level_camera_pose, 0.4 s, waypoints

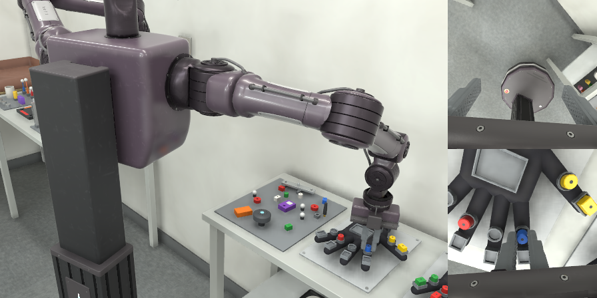R 384 677 910, 0 100 0, 94 0 -33, 14. L -287 432 1440, 0 100 0, 99 0 -13, 110. Base. Camera 747, 0 41 91, 100 -1 0
R596669477500600500594500467014 L428608610500600500599500487110 B500500500

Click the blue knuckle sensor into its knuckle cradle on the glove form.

R596669477500600501595500468029 B499499500
